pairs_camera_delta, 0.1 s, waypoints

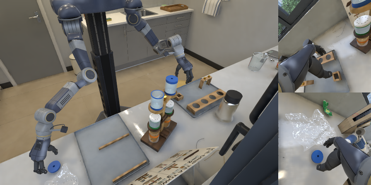R -436 339 748, 1 77 64, -21 63 -75, 78, tips 15 0 125, 23 93 126, 7 93 125, -10 41 66, -21 39 60. L 277 -90 986, 1 77 64, -64 -48 59, 72, tips 15 -3 124, 24 -90 125, 7 -90 125, -10 -40 66, -22 -40 59. Base. Camera 800, -1 -77 -64

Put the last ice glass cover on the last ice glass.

R: position x=+2 y=+22 z=+20 rotation rx=-0.3 ry=-0.4 rz=+0.0 grip=-2 thumb thumb_x=+0 thumb_y=+2 thumb_z=+0 index index_x=+0 index_y=-1 index_z=+0 middle middle_x=+0 middle_y=-2 middle_z=+0 ring ring_x=+0 ring_y=+0 ring_z=+0 little little_x=+1 little_y=+0 little_z=-1 | L: position x=+0 y=+0 z=+0 rotation rx=+0.0 ry=+0.3 rz=+0.2 grip=+1 thumb thumb_x=+0 thumb_y=+0 thumb_z=+0 index index_x=+0 index_y=+1 index_z=+0 middle middle_x=+0 middle_y=+0 middle_z=+0 ring ring_x=+0 ring_y=+0 ring_z=+0 little little_x=+0 little_y=+0 little_z=+0 | base forward=+0 left=+0 turn_left=+0.0
